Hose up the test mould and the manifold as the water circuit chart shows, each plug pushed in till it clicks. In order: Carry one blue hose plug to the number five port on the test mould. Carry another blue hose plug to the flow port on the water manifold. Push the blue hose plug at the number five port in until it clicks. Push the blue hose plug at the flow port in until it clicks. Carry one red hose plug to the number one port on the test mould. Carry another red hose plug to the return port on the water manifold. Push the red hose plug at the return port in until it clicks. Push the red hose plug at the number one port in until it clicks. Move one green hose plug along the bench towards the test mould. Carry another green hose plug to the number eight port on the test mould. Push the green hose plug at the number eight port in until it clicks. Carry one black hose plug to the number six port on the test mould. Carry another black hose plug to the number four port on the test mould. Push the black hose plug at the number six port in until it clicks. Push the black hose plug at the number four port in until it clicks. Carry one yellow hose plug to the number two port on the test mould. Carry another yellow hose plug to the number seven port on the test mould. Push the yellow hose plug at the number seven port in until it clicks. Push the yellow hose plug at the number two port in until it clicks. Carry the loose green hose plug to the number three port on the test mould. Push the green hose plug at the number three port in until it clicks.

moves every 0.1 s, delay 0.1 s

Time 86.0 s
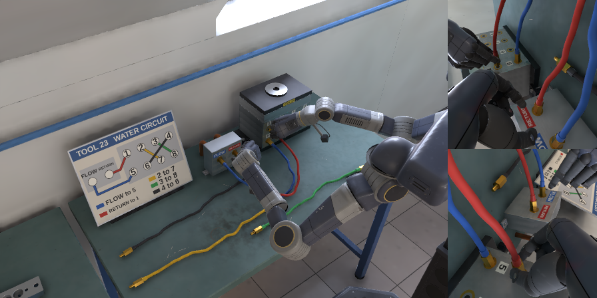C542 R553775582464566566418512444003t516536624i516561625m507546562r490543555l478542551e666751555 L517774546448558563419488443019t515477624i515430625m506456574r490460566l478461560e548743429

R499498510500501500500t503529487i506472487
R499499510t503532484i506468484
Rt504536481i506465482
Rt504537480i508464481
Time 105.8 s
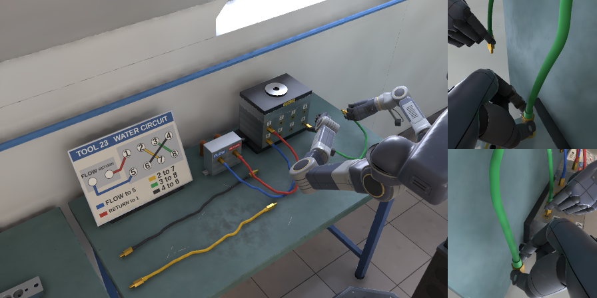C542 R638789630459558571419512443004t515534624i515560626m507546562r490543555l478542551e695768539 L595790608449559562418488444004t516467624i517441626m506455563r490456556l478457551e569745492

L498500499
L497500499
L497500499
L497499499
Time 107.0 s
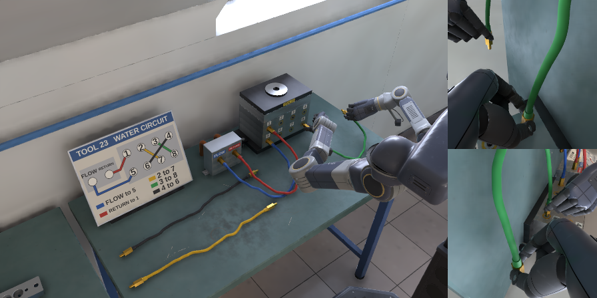C542 R639790630459558571419512443004t516534624i515560626m507546563r490543555l478542551e695768539 L593790609448559562418488444004t516467624i517441626m506455563r490456556l478457551e569744493

L495498502t502480493i502519493
L494498503
L493499504500499500500t502477491i503523491l501501500
L491499504t502473488i504526488
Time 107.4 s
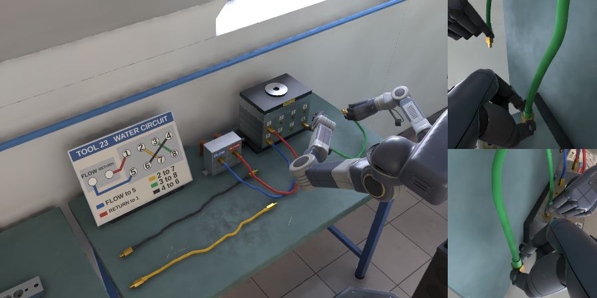C542 R639789630459558571419512443004t516534624i515560626m507546563r490543555l478542551e695768539 L592790610449560562418488444004t517467624i516441626m506455563r490456556l478458551e569743493

L490499504t503469486i504530485
Lt503466484i502534482
L493499502t504464482i505537479
Lt504462480i507538478
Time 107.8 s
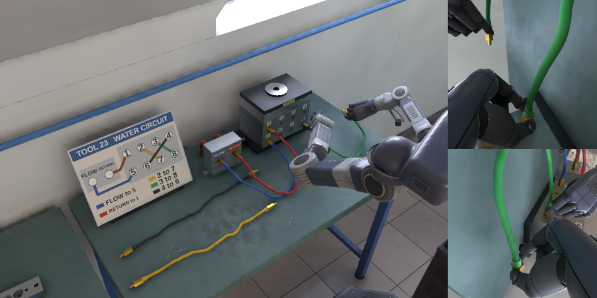C542 R639789630459558571419512443004t516534624i515560626m507546563r490543555l478542551e695768539 L591790611449560562418488444003t517466624i516441626m506455563r490457556l478458551e569742494

Li508538478
Lt503464482i507536480
L495499500t503468485i506533483
L497499498t502476490i504525489
L497499498t500491497i501509497
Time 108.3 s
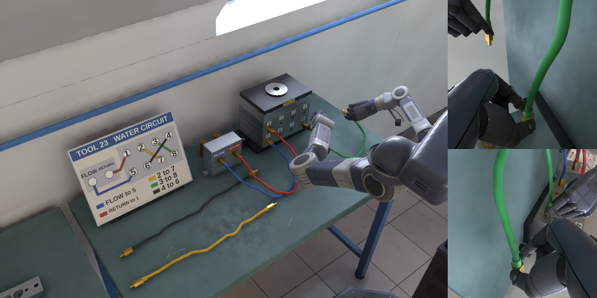C542 R639790630459558571419512443004t516534624i515560626m507546563r490543555l478542551e695768539 L592790611449560562418488444003t517466624i516441626m506455563r490457556l478458551e569742494

Lt500501500i500499500
Lt500502500i499498500
Lt500503500i499498500
Lt500504500i500498499
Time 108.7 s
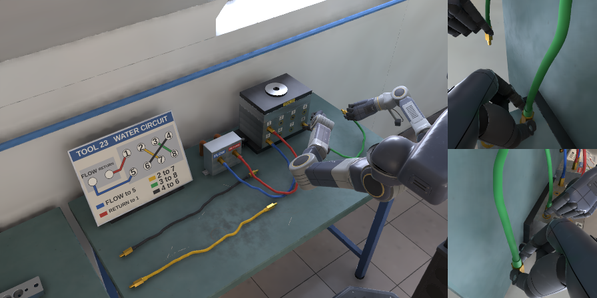C542 R638789630459558571419512443004t516534624i515560626m507546563r490543555l478542551e695768539 L591790611448560562419488443006t517467624i516437626m506455563r490457556l478458551e569742494

Lt499505500i500497499m500502503r500502503l500501504
Lm500501503r500501503l500501503
Lt498502500i499498499m500501507r500501505l501502506
Li499500500r500501503l500500503
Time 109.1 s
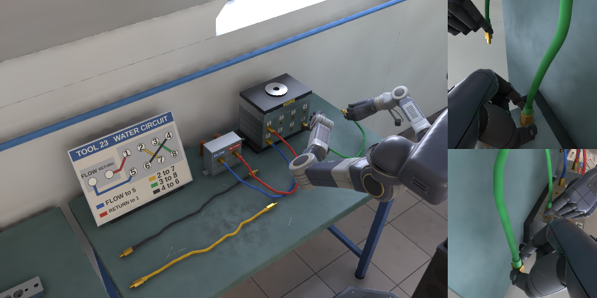C542 R638790630459558570419512443004t516534624i515560626m507546563r490543555l478542551e695768539 L590790611448559561419488443012t517472624i516433625m506456565r490458559l478459554e568742494

L501500498r500503504l500500503
L504501495m500500502r500502504l500500502
L507501492501501501500m500500502
L507501491i500501500m500500502
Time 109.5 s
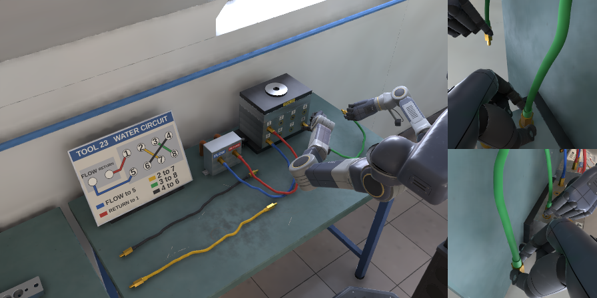C542 R638790630459558570419512443004t516534624i515560626m507546563r490543555l478542551e695768539 L591790610448560561419488443013t515472624i515433626m506457570r490460563l478460557e569743494

L506502492501500501500m500500502r500499501l501500501
L504501495m500500502
L502500497501500500500m500500502
Ll500501501
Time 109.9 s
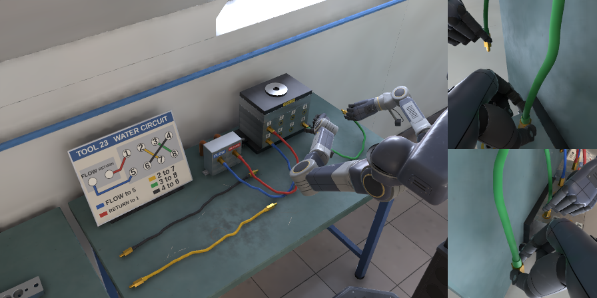C542 R639790630459558571419512443004t516534624i515560626m507546563r490543555l478542551e695768539 L594791608448558563418488443012t515473624i515434626m507457573r490460566l479460559e569746491

Lt500497500i501505500
Lt500496500i501506500
Lt500496500
Lt500496500i500506500
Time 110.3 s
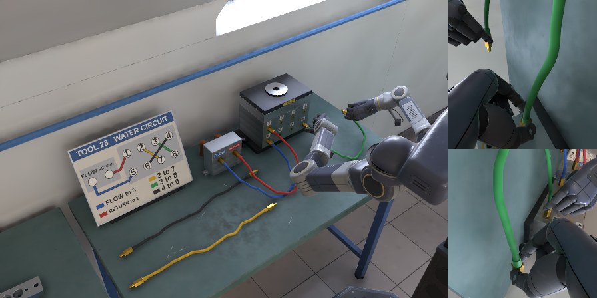C542 R639790630459558570419512443004t516534624i515560626m507546563r490543555l478542551e695768539 L594791608448558563418488443008t515470624i516437626m507457574r490460566l478461560e569746491

Lt500496500i500505500
Li500506500
Lt500501500i501505500
Lt500492498i501510497m500500499l501500499
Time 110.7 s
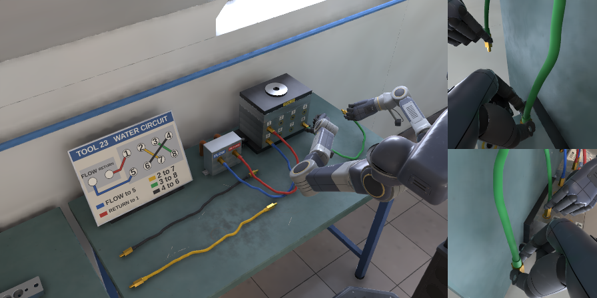C542 R639790630459558571419512443004t516534624i515560626m507546563r490543555l478542551e695768539 L594791608448558563418488443002t515467625i516443626m507457574r490460566l478461560e569746491

Lt501482494i503517492m500500497r500500497l501500497
Lt502475490i504523488
L499499499i504522489m500500497r500500497
L497498501t502476491i504523490m500500497r500500497l501499497
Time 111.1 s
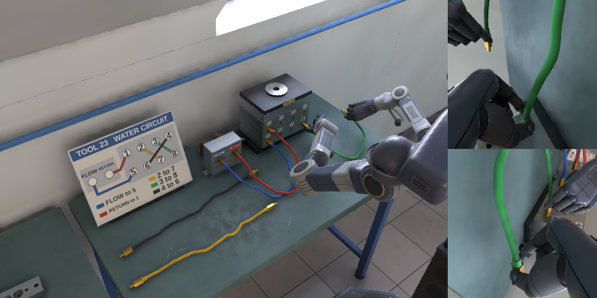C542 R639790630459558570419512443004t516534624i515560626m507546563r490543555l478542551e695768539 L594791608448558563418488443000t515466624i516445625m507457571r490460563l479461557e569746491

L495498504i503523489m500500497
L491497506m500500497r500500497
L487497508m500500497r500499497l500500498
L485498509
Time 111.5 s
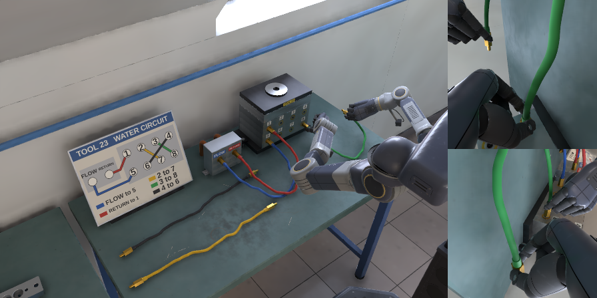C542 R639789630459558571418512443004t516534624i515560626m507546563r490543555l478542551e695768539 L594791609449558563418488444000t517466624i517446625m507457567r490460560l479460554e569745492

L482498510m500500497r500499497l500500498
L483498509
hold
L489497503m500499498r500499499l500499499
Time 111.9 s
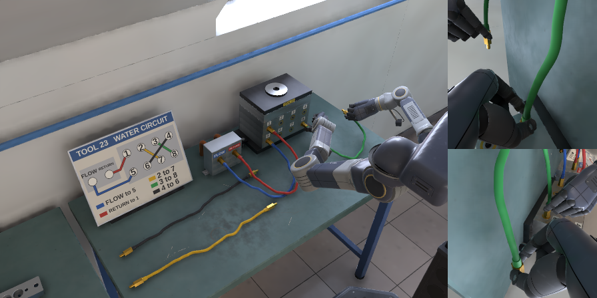C542 R639789630459558571418512443004t516534624i515560626m507546563r490543555l478542551e695768539 L593791610449559563418488445000t518466624i517446625m507457565r490459557l479460552e569743494

L494497499
L499498495
L502498493t500477491m500499500r499499499l500499499
L503498494
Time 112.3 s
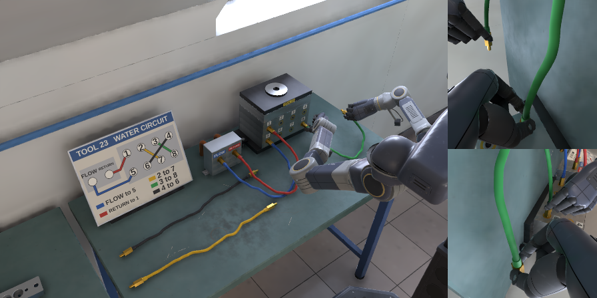C542 R638790631459558570419512443004t516534624i515560626m507546563r490543555l478542551e695768539 L593791609448558563418488444000t517465624i516445625m507456563r490458556l478459551e569745492

hold
L501497496
L500498498
Lt503477491
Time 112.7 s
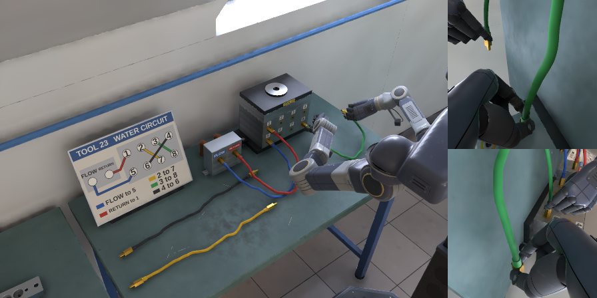C542 R638790631459558570419512443004t516534624i515560626m507546563r490543555l478542551e695768539 L593791609448558563418488443000t516465624i516445625m507455563r490457556l478458551e569746491

hold
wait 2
L501498496t502482494i503518493
L502498495t501494498i501506498
L502498495t500501500i500499500
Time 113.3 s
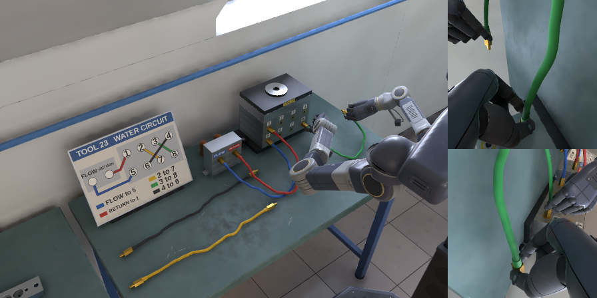C542 R638790631459558570419512443004t516534624i515560626m507546563r490543555l478542551e695768538 L593791609448558563418488443000t516465624i516445625m507455563r490457556l478458551e569746492

L503498495t500502500i500498500e498498501
L503497495t500503500i500498499
R499499499 L502495495t500504500i500497500
R491499501500503500500 L502490494t499511500i499487500m500502503r500500503l500501503
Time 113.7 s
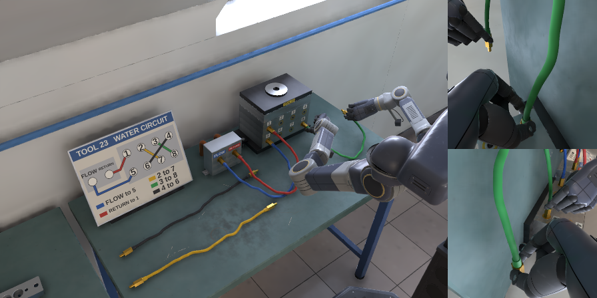C542 R639790630459558571419512443004t516534624i515560626m507546563r490543555l478542551e695768539 L594791608448558563418488443004t516468624i516443626m507455563r490457556l478458551e569746491

R483499502500506500500 L503483493t499508500m500501503r500501503
R479501502500508500500 L505477491i499491500m500501507r500502507l501502506
R479503503501508500500 L507474488m500500506r500501503l501501503
R482507503501506500500t501516495i503483494 L509472485m499500506r500500502
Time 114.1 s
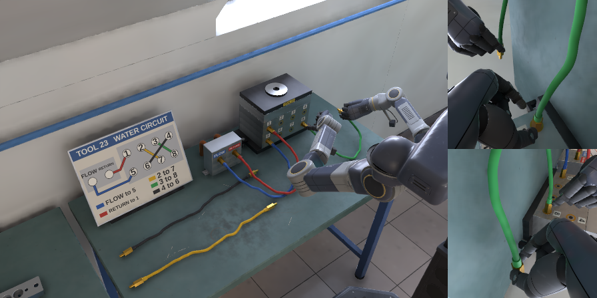C542 R633790632465558573414511449004t516534624i515560626m507546563r490543555l478542551e693768538 L596784605448558563418488443019t515477624i515430626m507456567r490459559l478460554e567746490

R486511502500504500500t502520493i504479492 L511472484m499501503r500500502l500500502
R490514501t502523491i504476490 L509477486m500500502
R494516500500501500500t502522492i503478491 L506484489m500500502
R497515499t502515495i500485494 L504492494r500500502l501500502
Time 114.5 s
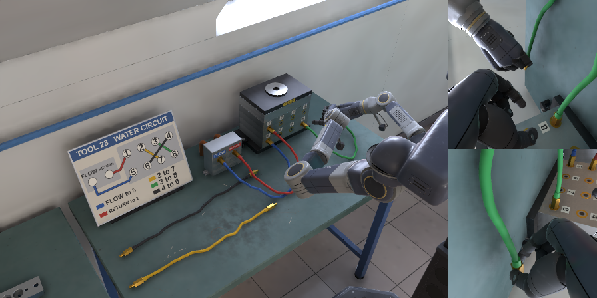C542 R626795634470558575411512455003t516534624i518559626m507546563r490543555l478542551e691768538 L600773599448558563418488443019t515477624i515429626m506457573r490459563l478461557e564745488

R500513498 Lr500500502
R501507498i503486495
Ri502486495 L500499498r500501501
R500499499
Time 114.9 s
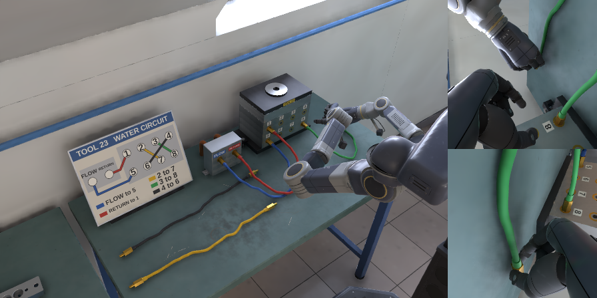C542 R626801634470558576411512456004t516533624i516559625m507546563r490543555l478542551e690769537 L601771598448558563418488443019t515477624i515429626m506457574r490459565l479461559e564745488

hold
Rt501512496i502489496
Rt501504499i501496499
Rt500499500i500501500
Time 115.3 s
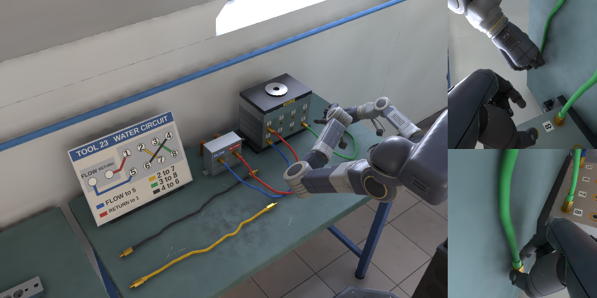C542 R626801634470558576411512456004t516533624i516559625m507546563r490543555l478542551e690769538 L601771598448558563418488443019t515477624i515429626m506457574r490460566l479461559e564745487

Rt500498500i500502500 L500499499
Rt500497500i500503500
Rt500496500i500504500
Rt500490500i500510500m500498504r500498504l500498503
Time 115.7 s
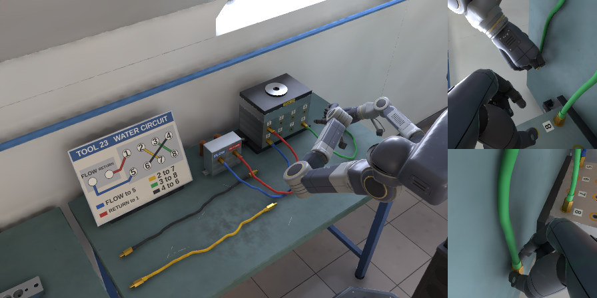C542 R626801634470558576411512456008t516530624i516562626m507546563r490543555l478542551e690769538 L601771598448558563418488443019t515477624i515429626m506457574r490460566l479461559e564745488

Rt499492500i499509500m500497505r500499503l501497505
Rm500500506r500498507l501497505
Rm499500506r500499503l501499505
Rm499500506r500497504
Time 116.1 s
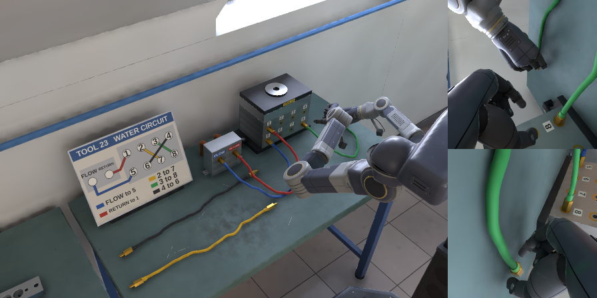C542 R626801634470558576411512456020t515522624i515571626m507543567r490542559l479540554e690769538 L601771598448558563418488443019t515477624i515429626m506457574r490460566l479461559e564745488

Rm500500502r500499503l500500503
R500497499m500500502r500499503
R500488499m500500502
R500478499r500500502
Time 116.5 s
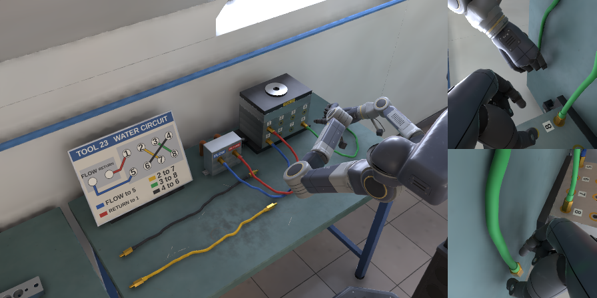C542 R626800634470558576411512456022t515521624i515572626m506544572r490540564l479539559e690769538 L601771598448558563418488443019t515477624i515429626m506457574r490460566l479461559e564745488

R500471499r500501501e504497505
R500468499
R500471499
R500477499
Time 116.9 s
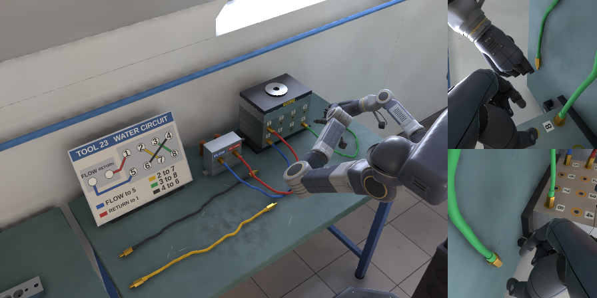C542 R626791634470558576411512456022t515521624i515572626m506543574r490540566l479539559e692768539 L601771598448558563418488443019t515477624i515429626m506457574r490460566l479461559e564745488

R500487499
R500495499
hold
hold
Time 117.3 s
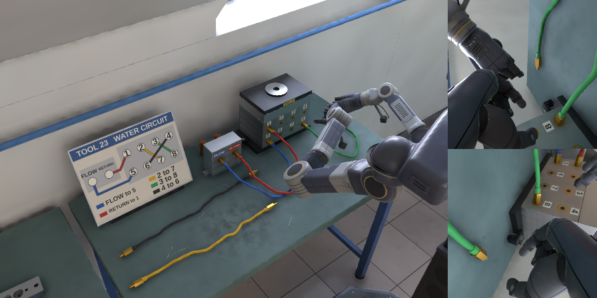C542 R626783634470558576411512456022t515521624i515572626m506543574r490540566l479539559e692767541 L601771598448558563418488443019t515477624i515429626m506457574r490460566l479461559e564745488

R506496496501503500500i500499500 L502489495
R513493492501507500500t500506499i500493499m500500499 L503480491500499500500
R518491487500509500500t500502500i500498500m500501500 L500480486500495500500
R519490485500510500500t501507499i501493498m500500499r500500499 L495485482500491500500
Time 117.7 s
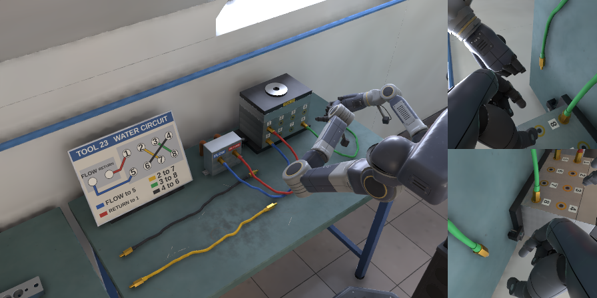C542 R630781632475558578408512462017t515524624i515569625m506543574r490540566l479539559e692768538 L601766596447558562419488442019t515477624i515429626m506457574r490460566l479461559e563744488

R518491485500511500500t500499500i500502500m500500501r499500500 L490491478500487500500
R516492487500512500500m500500501 L486496476500483500500
R515492487500513500500r500500501 L484499475500481500500
R516492486500513500500t500499501 L484499474500481501500e504508494
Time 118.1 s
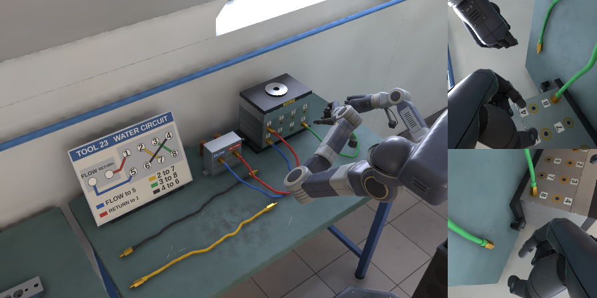C542 R638778626489558581403512478017t515524624i515570625m506543574r490540566l479539559e693772529 L596763586435558550433488427019t515477624i515429626m506457574r490460566l479461559e564748485

R517492485500513500500 L484499474500481501500
R517492485500513500500 L484499475500481500500
R517492487500513500500 L484500476500481500500
R516492489500513500500 L483501477500481501500
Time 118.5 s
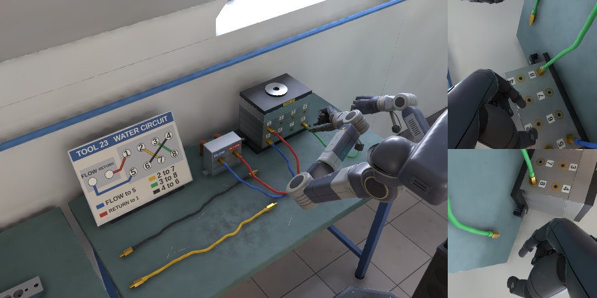C542 R645775621503558581401511495018t515524625i515570625m506543574r490540566l479539559e694774519 L589762576425558532453489412019t515477624i515429626m506457574r490460566l479461559e566752482

R515492490500513499500 L483503478500481501500
R514492491500513499500 L484504479500481500500
R513492493500513500500 L484504479499481500500
R512492495500514500500 L484505480499482500500
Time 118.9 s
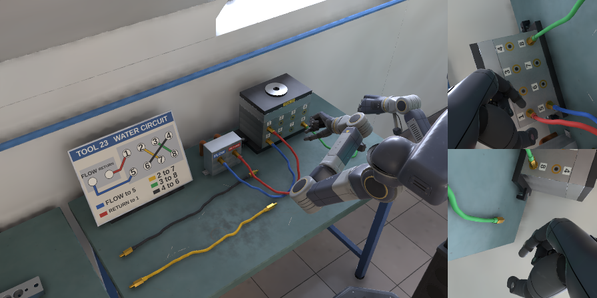C542 R652772617519558579402512515018t515524625i515570625m506544574r490540566l479539559e694775514 L582764565419558510480489403019t515477624i515429626m506457574r490460566l479461559e569755480

R511493497500515500500 L483506482500482501500e502501501
R509494498500515500500 L483507482500481501500
R508494499500515500500 L483508483500481500500
R508493501500514499500 L483509484500482500500
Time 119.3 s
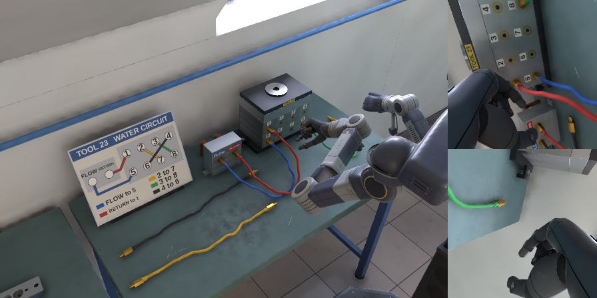C542 R658769615538558572408512538018t515524625i515570625m506544574r490540566l479539559e693775513 L573767555420558484511488401019t515477624i515429626m506457574r490460566l479461559e571756480

R507494501500514499500 L484508485500482500500
R506494501501515500500 L485507485500481500500
R507494501501515500500 L484507485500481500500
R508493502500515500500 L484507485500482500500
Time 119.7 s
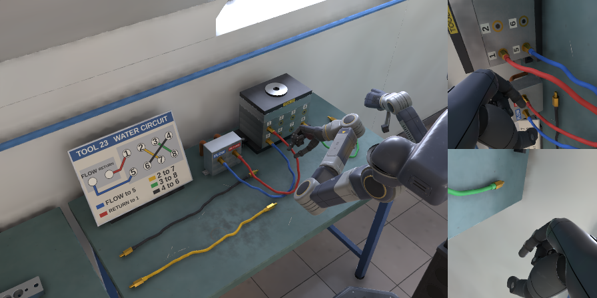C542 R662766616553558562419512558018t515524625i515570625m506544574r490540566l479539559e692775517 L566771548428558462538488408019t515477624i515429626m506457574r490460566l479461559e573757481

R509492501500514500500 L483507482500483500500
R509492501500512500500 L481506480500484500500
R507494500500510500500 L485503484500488500500
R505495499500507500500 L491501489499492500500e504503498
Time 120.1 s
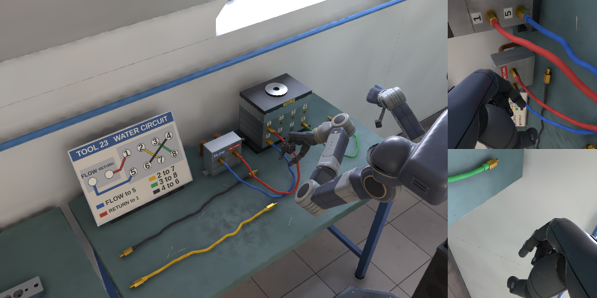C542 R666763616564558551432512573018t515524625i515570625m506544574r490540566l479539559e689773523 L559774540439558446560488421019t515477624i515429626m506457574r490460566l479461559e573758480

R503497499 L496500494499495501500e506503499
R502499499500501500500 L499500498
R501500499 L500500499500500500500
hold
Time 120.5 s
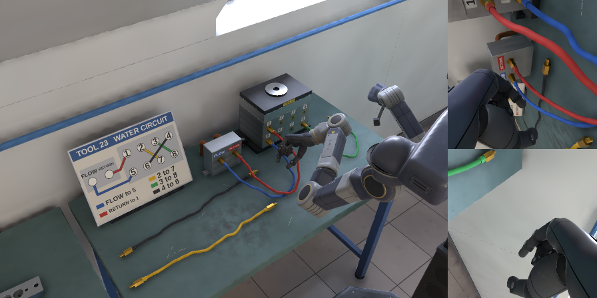C542 R667762616566558547436512576018t515524625i515570625m506544574r490540566l479539559e689773525 L557774538443557441565488425019t515477624i515429626m506457574r490460566l479461559e575759479

L500499499
hold
B500502500
B500507500
B500514500
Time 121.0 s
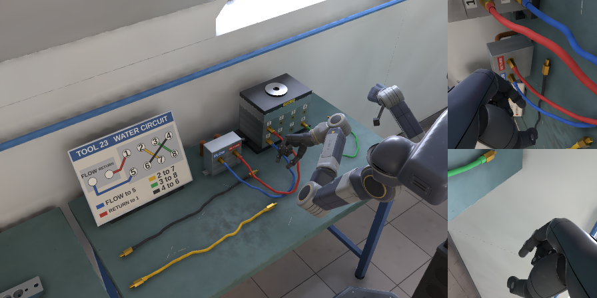C542 R667763616566558547436512576018t515524625i515570625m506544574r490540566l479539559e688773524 L557774538443557442564488425019t515477624i515429626m506457574r490460566l479461559e575759479

B500521500
B500528500
B500535500
B500542500
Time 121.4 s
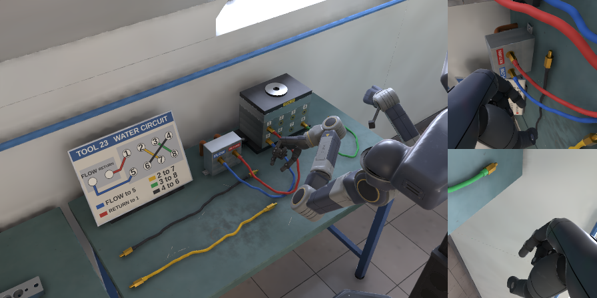C542 R660763611566558547436512576018t515524625i515570625m506544574r490540566l479539559e681773520 L550774534442557442564488424019t515477624i515429626m506457574r490460566l479461559e568759474

B500547500
B501552499
B501557499
B500562500
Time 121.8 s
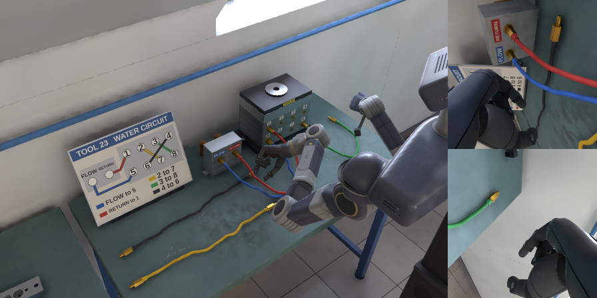C542 R644762600566558547436512576018t515524625i515570625m506544574r490540566l479539559e665773508 L534774522442557442564488424019t515477624i515429626m506457574r490460566l479461559e551759463

B500565500
B501567500
B501569500
B500571500
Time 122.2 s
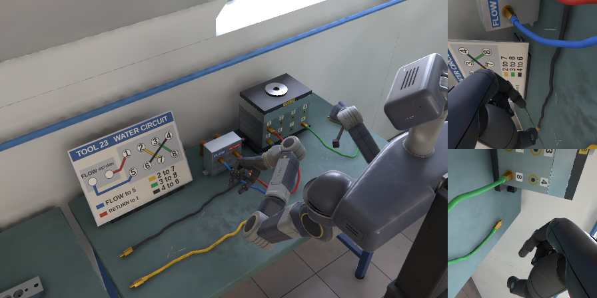C542 R620762583566558547436512576018t515524625i515570625m506544574r490540566l479539559e642773492 L510774506442557442564488424019t515477624i515429626m506457574r490460566l479461559e528759447

B500571499
B501571500
B501570500
B500568500
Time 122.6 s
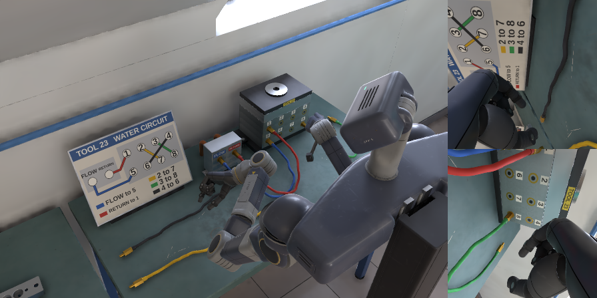C542 R595762566566558547436512576018t515524625i515570625m506544574r490540566l479539559e616773474 L485774488442557442564488424019t515477624i515429626m506457574r490460566l479461559e502759429

B500565499
B500562500
B500558500
B501553500
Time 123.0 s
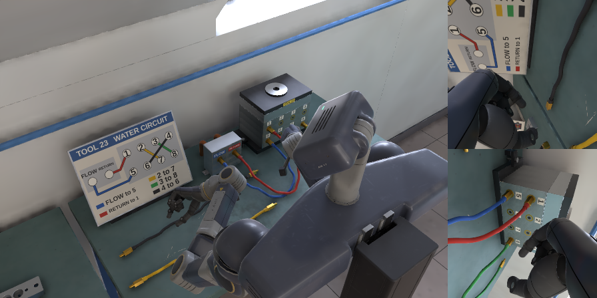C542 R571762549567558547436512576018t515524625i515570625m506544574r490540566l479539559e592773457 L461774472442558442564488424019t515477624i515429626m506457574r490460566l479461559e478759412

B501548499
B500542500
B500536500
B500530500
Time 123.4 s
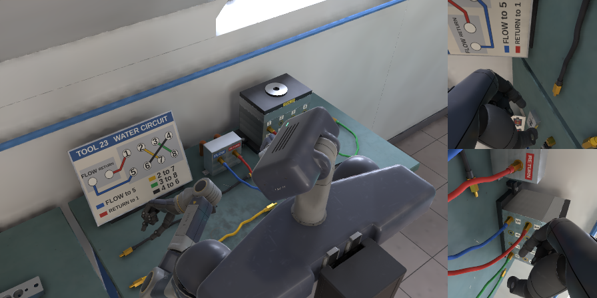C542 R553762537567558547436512576018t515524625i515570625m506544574r490540566l479539559e575773445 L443774459442558442564488424019t515477624i515429626m506457574r490460566l479461559e461759400

B500523500
B500515500
B500508500
hold
